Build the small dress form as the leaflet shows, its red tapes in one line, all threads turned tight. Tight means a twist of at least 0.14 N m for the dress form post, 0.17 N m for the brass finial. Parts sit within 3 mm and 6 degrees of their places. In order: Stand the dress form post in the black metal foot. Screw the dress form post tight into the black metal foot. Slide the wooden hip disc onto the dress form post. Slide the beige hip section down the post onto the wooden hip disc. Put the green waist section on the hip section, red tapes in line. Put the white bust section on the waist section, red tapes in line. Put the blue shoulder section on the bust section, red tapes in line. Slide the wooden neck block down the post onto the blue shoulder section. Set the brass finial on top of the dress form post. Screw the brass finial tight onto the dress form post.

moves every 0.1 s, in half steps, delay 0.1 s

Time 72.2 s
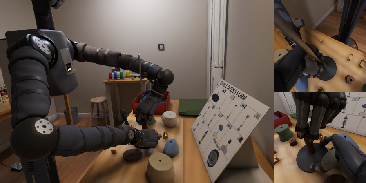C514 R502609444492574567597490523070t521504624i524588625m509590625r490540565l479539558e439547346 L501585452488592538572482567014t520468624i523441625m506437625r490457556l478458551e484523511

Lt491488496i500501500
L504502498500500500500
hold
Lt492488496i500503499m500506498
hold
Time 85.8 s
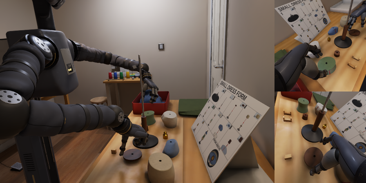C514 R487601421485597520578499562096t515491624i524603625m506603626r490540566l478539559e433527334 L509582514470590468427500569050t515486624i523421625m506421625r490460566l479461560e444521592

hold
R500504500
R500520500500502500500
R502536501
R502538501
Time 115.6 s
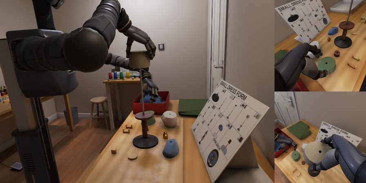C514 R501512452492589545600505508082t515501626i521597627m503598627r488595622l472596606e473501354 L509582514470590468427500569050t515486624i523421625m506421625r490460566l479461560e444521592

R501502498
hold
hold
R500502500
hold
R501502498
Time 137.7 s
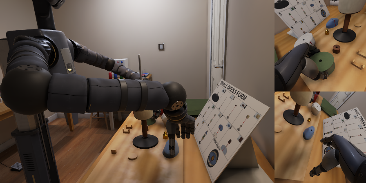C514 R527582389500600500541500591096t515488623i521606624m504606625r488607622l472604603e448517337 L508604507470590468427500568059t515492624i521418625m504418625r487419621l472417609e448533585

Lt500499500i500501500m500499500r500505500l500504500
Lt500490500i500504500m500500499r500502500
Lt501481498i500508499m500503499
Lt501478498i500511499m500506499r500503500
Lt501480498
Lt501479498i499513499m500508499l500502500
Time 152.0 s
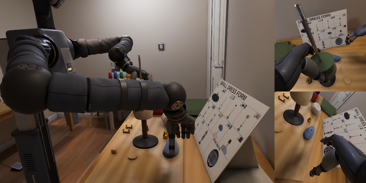C514 R527582389500600500541500591096t515488623i521606624m504606625r488607622l472604603e448517337 L502553452502590457400500494096t515511623i521401626m504396625r487395621l472397603e482498551

hold
L500498500
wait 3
L497494510
L496484539
L503484567500502500500e466482569
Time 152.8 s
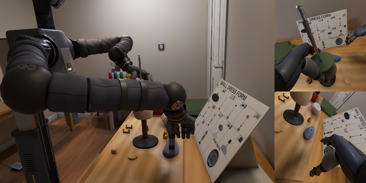C514 R527582389500600500541500591096t515488623i521606624m504606625r488607622l472604603e448517337 L502552454502590457400500494096t515511623i521401626m504396625r487395621l472397603e480497555

L515502584
L531526586
L551554573500502500500
L564570558e473534540
Re500500500 L567576550e479532524
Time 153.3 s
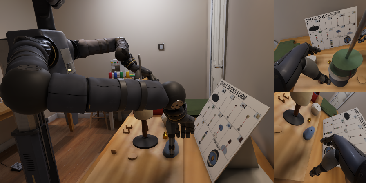C514 R526581389500600500541500591096t515488623i521606624m504606625r488607622l472604603e448517337 L510558475502590457400500496096t515511623i521401626m504395625r487395621l472397603e469501573

L569578549498500499500e486534515
L567578547
L565574546500502500500
L562568544
L554560538
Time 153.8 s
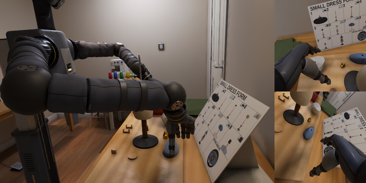C514 R526582389500600500541500591096t515488623i521606624m504606625r488607622l472604603e448517337 L527578487501590456400499497096t515511623i521401626m504395625r487395621l472397603e467509575

L543550529498500499500e504520491
L529536522e507508490
L514516511e505502494
Le501502498
hold
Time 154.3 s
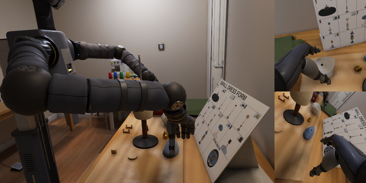C514 R527582389500600500541500591096t515488623i521606624m504606625r488607622l472604603e448517337 L538590494501590456400500497096t515511623i521401626m504395625r487395621l472397603e469513573

hold
hold
hold
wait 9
L500520500500498500500
L500542503500496500500
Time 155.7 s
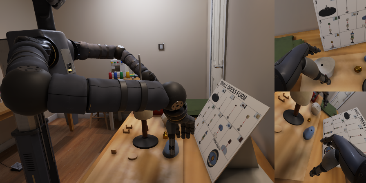C514 R527582389500600500541500591096t515488623i521606624m504606625r488607622l472604603e448518337 L538589494501590456400500497096t515511623i521401626m504395625r487395621l472397603e469513573

L499550502
L500548500
L500542500
L500530500
L500516500
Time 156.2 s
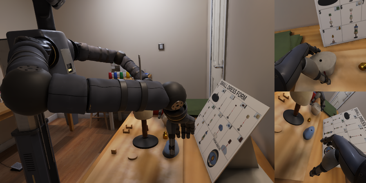C514 R527582389500600500541500591096t515488623i521606624m504606625r488607622l472604603e448518337 L538602494502590456400500495096t515511623i521401626m504395625r487395621l472397603e468522571

hold
Li500495498
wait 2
Lt500492501i500500499m500504500r500505500l500503502
Lt500485501i500508499m500512500r500513500l501509504
Lt500486501m500512500r500513500l501509504
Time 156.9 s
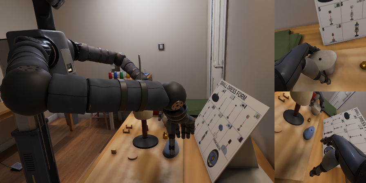C514 R527582389500600500541500591096t515488623i521606624m504606625r488607622l472604603e448518337 L538604494502590456400500495091t515506624i520402627m504398625r488398621l472399604e468524570

Lt500489500i501493498m500512500r500512500l500507503
Lt500498500i500496500m500499500r500501500l500501501
Lt500490501i500503501m500501500
Lt500481500i500512502m500503500r500497500
Lt501480500i500510502m500506500
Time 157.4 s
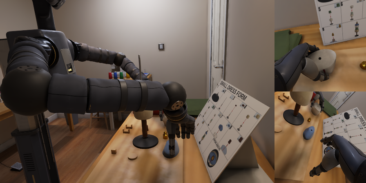C514 R527582389500600500541500591096t515488623i521606624m504606625r488607622l472604603e448518337 L538604494502590456400500495076t515496625i521404626m504405625r487408621l472406607e468524570

Lt501481499i500511501m500509500r500504501l500502501
hold
Lt501481499m500510500
Lr500502500
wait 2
L500470500e504474505
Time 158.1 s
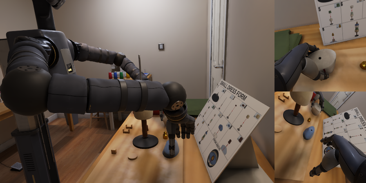C514 R527582389500600500541500591096t515488623i521606624m504606625r488607622l472604603e448518337 L538604494502590456400500495074t516495625i521406626m504406626r487410622l472408608e468524570

L498438499e503454512
L495410496e498444519
L489394492e500432517
L485382484500500500500e499426514
L480382477t499480499m501508500e497432510
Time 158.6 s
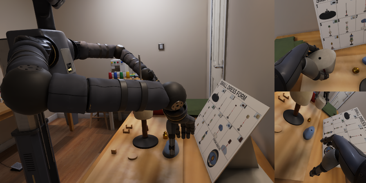C514 R526582389500600500541500591096t515488623i521606624m504606625r488607622l472604603e448517337 L536579492502590456400500495074t516495625i521406626m504406626r487410622l472408608e468508575

Re500496500 L476382472e495434506
L473386470e497434500
L471386468
L472384467
L472386467e495438494
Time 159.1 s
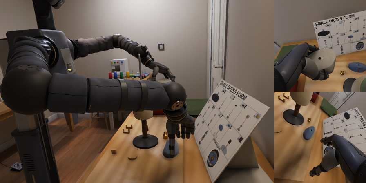C514 R527582389500600500541500591096t515488623i521606624m504606625r488607622l472604603e448517337 L529550485502590456400500495074t515495625i521406626m504406626r487409622l472408608e467493575

L471388468e494434488
L471386468e494436485
L471386468500502500500e493442482
L472388467e493442480
L471390466e492440474
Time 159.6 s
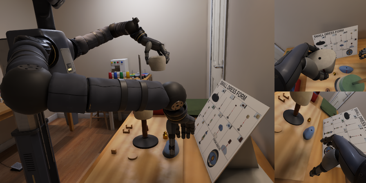C514 R527582389500600500541500591096t515488623i521606624m504606625r488607622l472604603e448517337 L521519476502590456400500496074t515495625i521406626m504406626r487409622l472408608e465476572

L462396457e494442468
L451410446e497444460
L442440434e501450451
L438472429e507458448
L445494437e507470453
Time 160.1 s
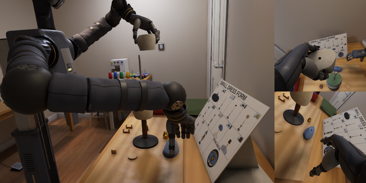C514 R526582389500600500541500591096t515488623i521606624m504606625r488607622l472604603e448517337 L508496461502590456400500496074t515495625i521406626m504406626r487409622l472408608e464461562

L457504453e506478462
L476506475
L492502494
L499500502499502502500t501480499i499509501m500508499r501502500
hold
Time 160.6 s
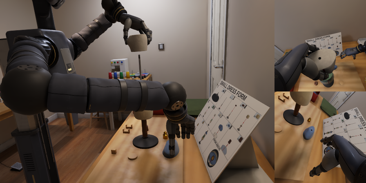C514 R527582389500600500541500591096t515488623i521606624m504606625r488607622l472604603e448517337 L500497452501590456400500496074t515495625i521406626m504406626r487409622l472408608e465456553

hold
hold
hold
hold
hold
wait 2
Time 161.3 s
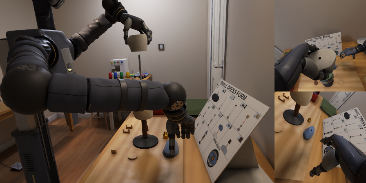C514 R527582389500600500541500591096t515488623i521606624m504606625r488607622l472604603e448517337 L500497452501590456400499496074t515495625i521406626m504406625r488409622l472408608e466456554

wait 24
L500504500
L500508500500498500500
L497510500
L497510500
L500510500
